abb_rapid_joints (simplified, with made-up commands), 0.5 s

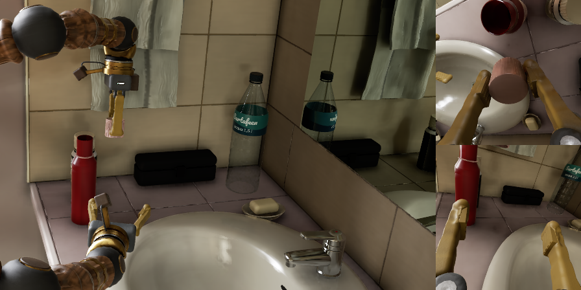R joints 72 2 72 67 58 -25 20, 496 231 133, 18 98 0, 98 -18 -3, 95. L joints 115 -9 -67 80 -114 87 122, 492 427 238, -3 -18 -98, -10 98 -18, 40. Torso joints 442. Camera 403 -939 790, 22 90 -39, 98 -19 10
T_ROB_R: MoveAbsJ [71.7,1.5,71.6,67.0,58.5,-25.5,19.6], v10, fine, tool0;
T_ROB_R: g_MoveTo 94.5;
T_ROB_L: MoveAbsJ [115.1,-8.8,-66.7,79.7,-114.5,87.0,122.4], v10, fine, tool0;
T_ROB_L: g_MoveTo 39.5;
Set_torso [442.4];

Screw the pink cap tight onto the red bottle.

T_ROB_R: MoveAbsJ [71.8,1.6,71.7,67.0,58.5,-25.4,19.6], v10, fine, tool0;
T_ROB_L: MoveAbsJ [119.0,-11.8,-69.1,94.8,-114.9,87.3,122.1], v150, fine, tool0;
T_ROB_L: g_MoveTo 37.6;
